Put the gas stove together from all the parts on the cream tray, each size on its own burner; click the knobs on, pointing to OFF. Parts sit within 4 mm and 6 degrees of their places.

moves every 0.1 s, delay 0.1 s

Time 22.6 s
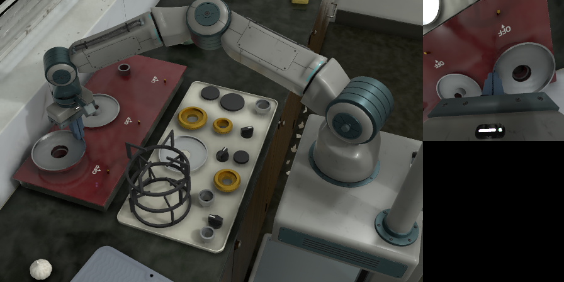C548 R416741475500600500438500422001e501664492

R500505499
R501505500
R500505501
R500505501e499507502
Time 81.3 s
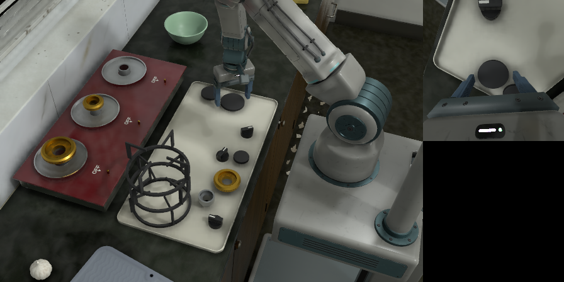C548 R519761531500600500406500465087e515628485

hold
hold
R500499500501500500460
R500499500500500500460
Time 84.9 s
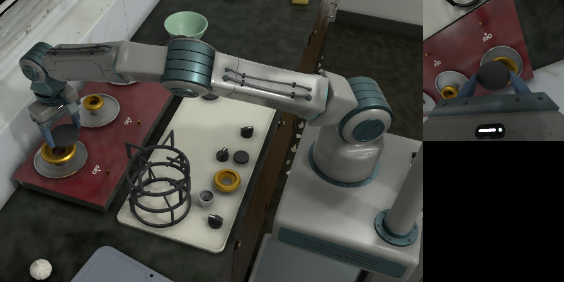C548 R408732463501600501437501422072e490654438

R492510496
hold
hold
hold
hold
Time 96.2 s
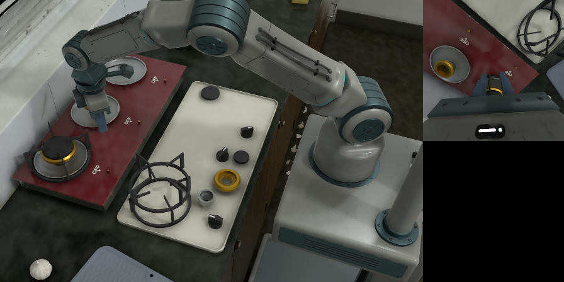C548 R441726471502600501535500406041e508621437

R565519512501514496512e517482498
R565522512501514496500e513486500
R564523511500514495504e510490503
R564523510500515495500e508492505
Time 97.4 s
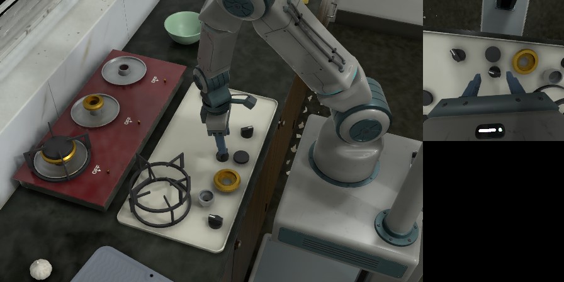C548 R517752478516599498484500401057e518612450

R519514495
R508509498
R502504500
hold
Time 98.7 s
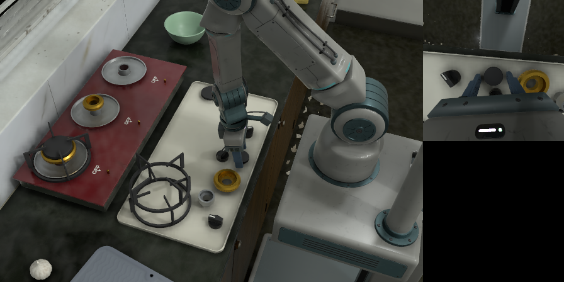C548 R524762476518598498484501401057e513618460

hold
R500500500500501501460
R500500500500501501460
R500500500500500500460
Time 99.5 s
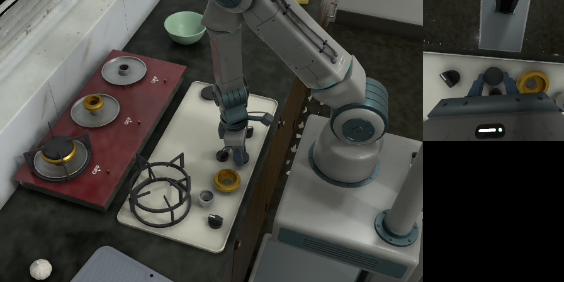C548 R524762476517599497483500401042e513618461

hold
hold
hold
R500489500e505492486
R499478500e510485475
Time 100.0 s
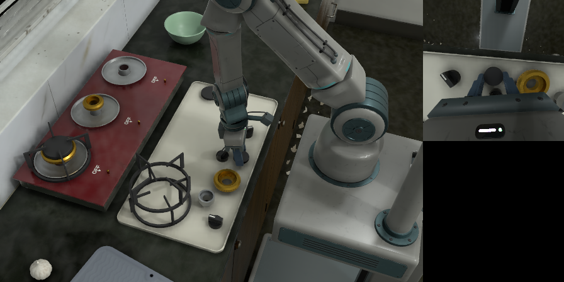C548 R524762477517598497484500401042e514617460

R494473501
R486476504
R470480509500496499500
R455481513500491499500
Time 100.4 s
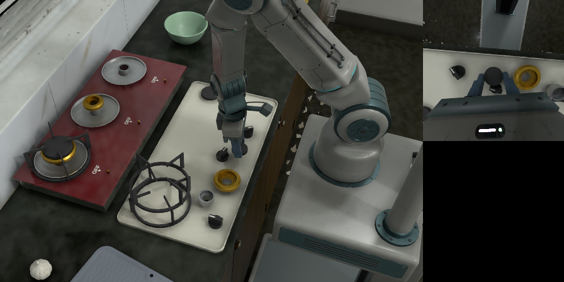C548 R520752478517599497484500401042e518612448

R444482516500486500500
R439481519500483500500
R437481520500480500500e490510491
R436480519501477500500e488512494
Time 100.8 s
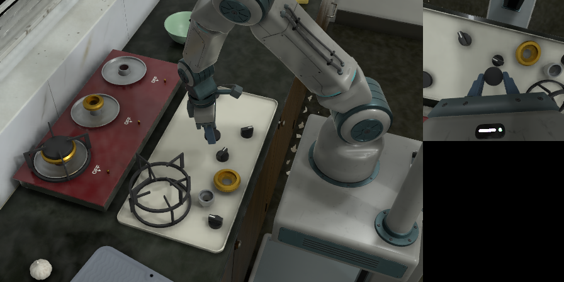C548 R497744484518598500504500400042e514615443

R437480518501475501500e488513500
R437480519500475501500e487513506
R437481519500475500500e485516510
R436481519500475500500e484519512
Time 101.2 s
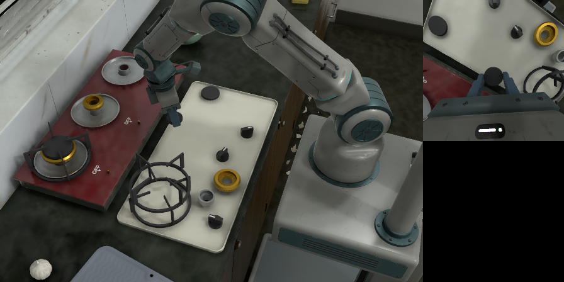C548 R472736492516598506538500407042e509620444

R436481519500475501500e483522514
R436482519500477501500
R435487519500479501500
R435495518500482501500
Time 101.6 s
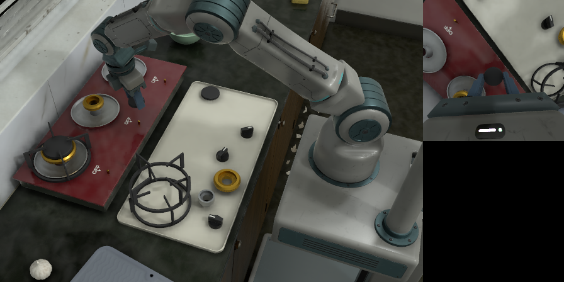C548 R446729499514598511566499425042e501631451

R441503517500487501500
R451510514501492501500
R467514509
R481514505
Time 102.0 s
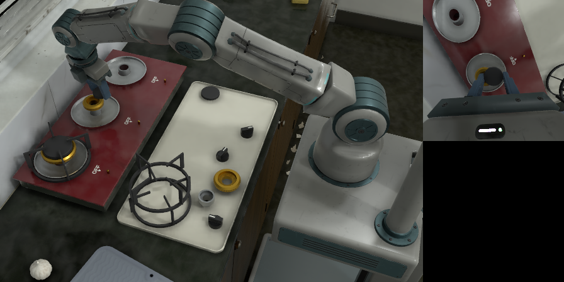C548 R424731505511598514578500437042e493651461

R492509502
hold
R499500500
hold
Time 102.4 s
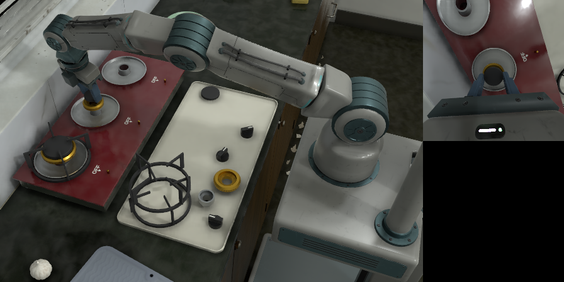C548 R421734506511598514578500437042e492654462

hold
R500501500
R500503500
R499504500
R499505500
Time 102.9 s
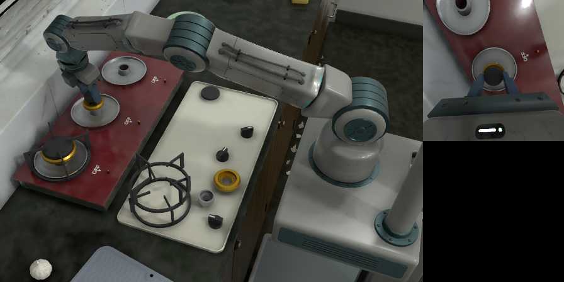C548 R420735506511598514578500437042e491655462

R500506500
R501506500
R500504500
hold
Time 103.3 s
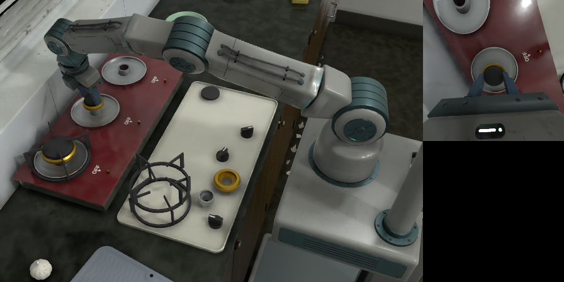C548 R420738506511598514578500437042e491656462

R500500500
hold
hold
R500500500500500500513
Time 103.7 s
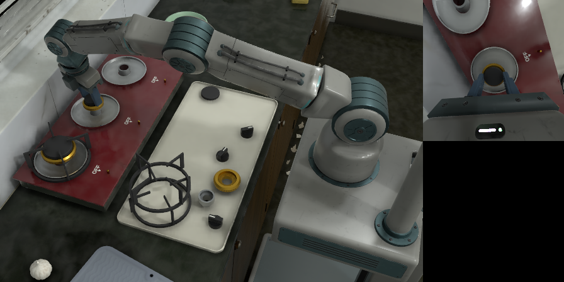C548 R420738506511598514578500437042e491656462

hold
hold
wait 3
R502491498
R506483494500500500497
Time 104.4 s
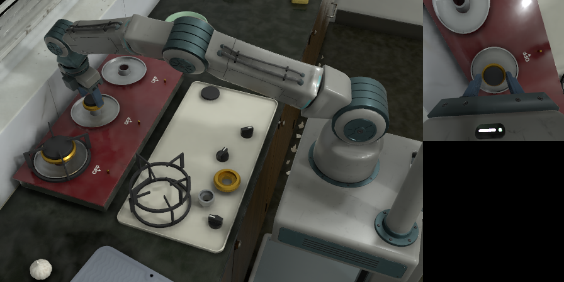C548 R421738506511598514578500437055e491656462

R518479483499500500497
R531483471498500501487e516449470
R542485460497501502500
R549486453497502502485
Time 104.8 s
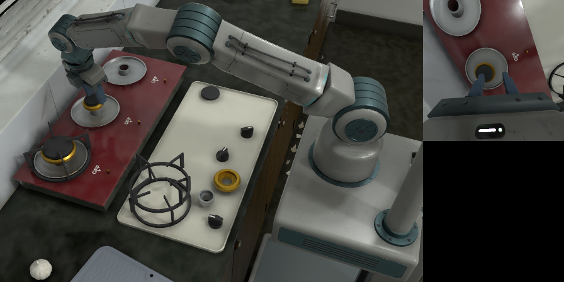C548 R429730498510599512578500437040e498637452

R552488451496503503500
R553489450496503503494
R552489450495503503500
R552489450495503503500e544459479
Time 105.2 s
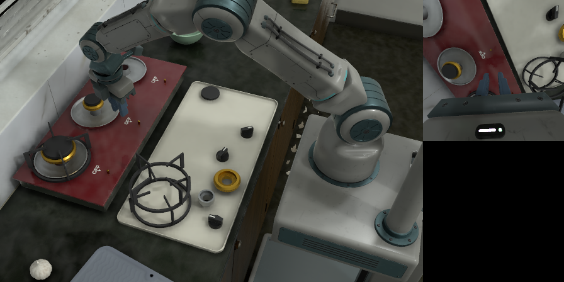C548 R449725478505600507575501434019e514615441

R552491450496503503500
R552495451496503502500
R548502455497502502500
R540509463498502501500
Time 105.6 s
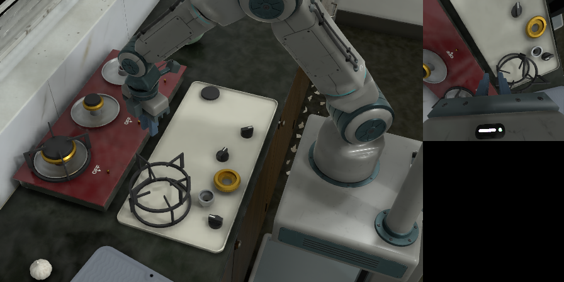C548 R470722458501600501573501431019e531602435

R528514474499501500500
R516515484
R507511494
hold
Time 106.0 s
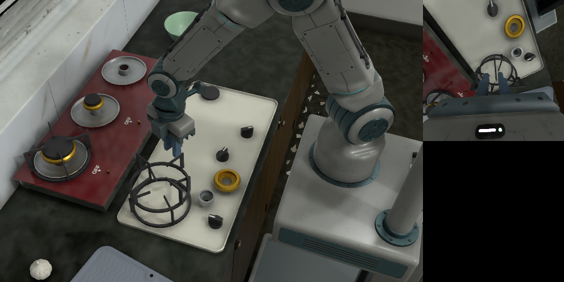C548 R480727449500600501572501430019e534601433

R500500500
hold
hold
R500509501
R501518501
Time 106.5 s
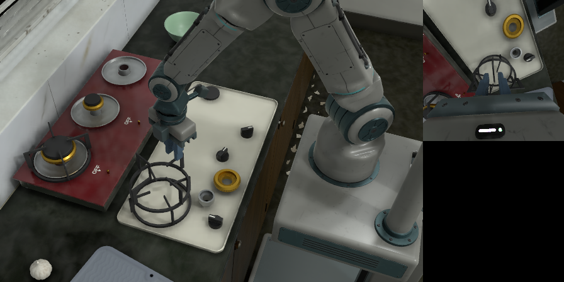C548 R481729449500600500572500430019e533601433

R500520501
R500515500
R500508500
hold
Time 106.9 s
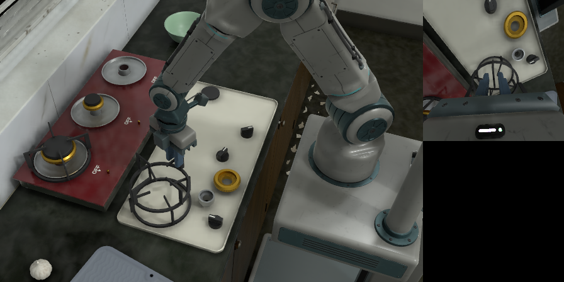C548 R481735449500600500572500430019e528604433

hold
R500499500500500500480
hold
hold
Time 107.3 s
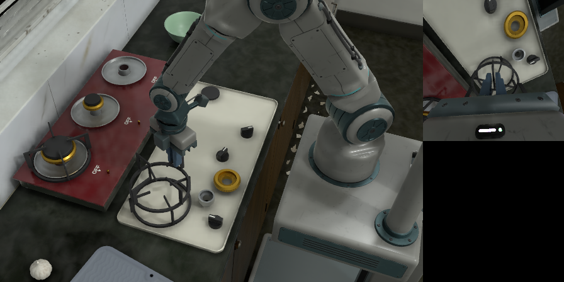C548 R481735449500600500572500430003e528604433

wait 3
R500488500e509495497
R500478501e516490497
R496472506e517490501
R490474514e510493505
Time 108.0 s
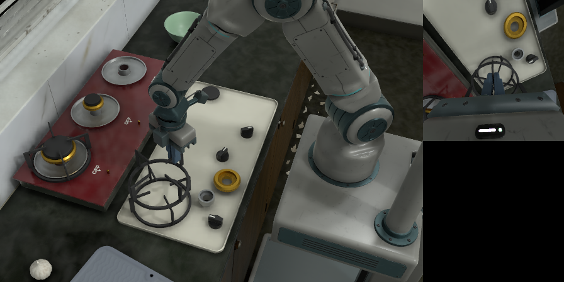C548 R481730449500600501572500430003e533601433

R480476526499502500500e500499509
R472476537499504501500
R467478545500507501500
R464479548500509501500
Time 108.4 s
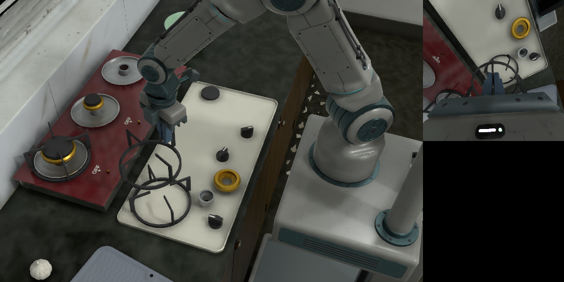C548 R472720461500600500569500428003e531602437

R463484549500510500500
R462488550500510500500
R462491551500511501500
R462492551500511501500
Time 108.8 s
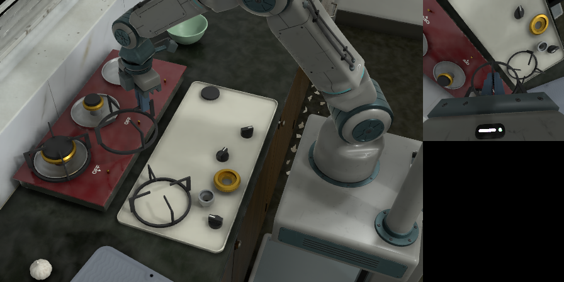C548 R457714480501600500559499419003e520610445

R463494550501510501500e469531523
R463496550501509501500e469535525
R464502547500507501500e471538529
R467508543500505501500
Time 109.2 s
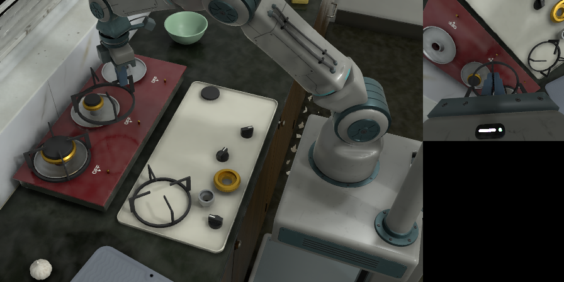C548 R442713501501600500547500412003e507624455

R476515532
R485520519
R494529507
R498536502
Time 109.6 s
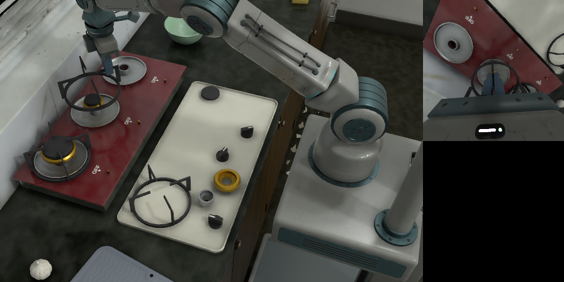C548 R433720512501600500544500410003e501635463

R499534500
R500525499
R501512500
hold
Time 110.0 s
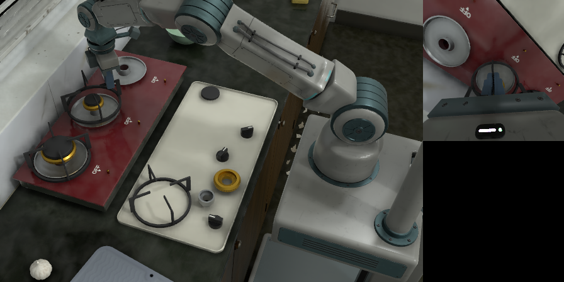C548 R433732512501600500544500410003e498640464

R499499500
hold
hold
hold
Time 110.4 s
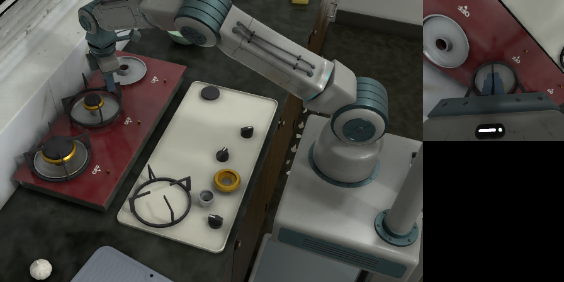C548 R433733512500600500544500410003e498640464

hold
R500501500
R500503499
R500505499499501501500
R500505499
R500505500
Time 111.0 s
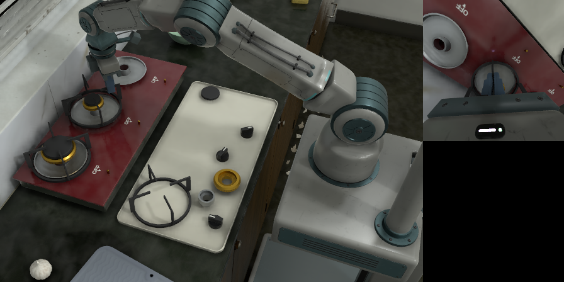C548 R433735512500600500543500410003e498641465

R500505500
R500506500
R500505500
R500503500
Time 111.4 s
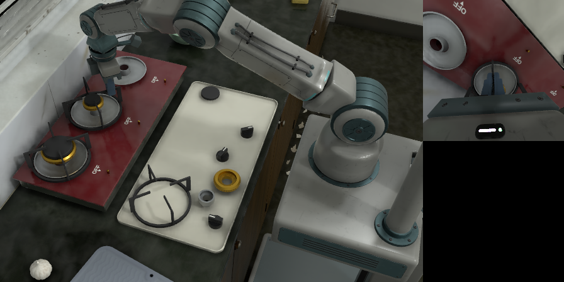C548 R433737512500600500543500410003e498642465

hold
hold
R500500500500500500512
hold
hold
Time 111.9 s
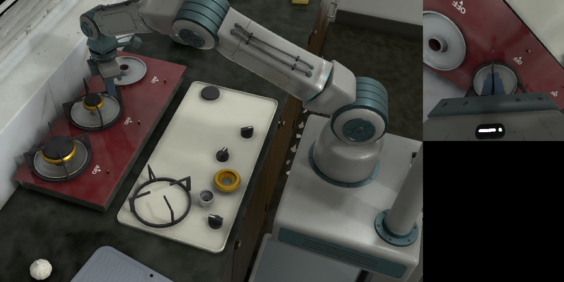C548 R433737512500600500543500410015e497642465

hold
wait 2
R501489500
R502478499
R507473493e508480488
